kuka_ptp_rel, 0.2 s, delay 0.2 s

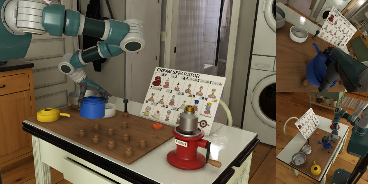R joints 79 39 -124 133 25 -92 131, 378 -104 926, -1 0 -100, 93 -38 -1, 96, tips -7 -17 116, 23 106 119, 3 112 119, -15 110 116, -31 125 83. Torso joints 815. Camera -517 -962 1329, 80 53 -27, 56 -83 2

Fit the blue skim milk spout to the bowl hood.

PTP_REL {A1 2.47, A2 14.55, A3 1.63, A4 2.30, A5 -0.54, A6 10.24, A7 -15.82}
GRIP(95.4)
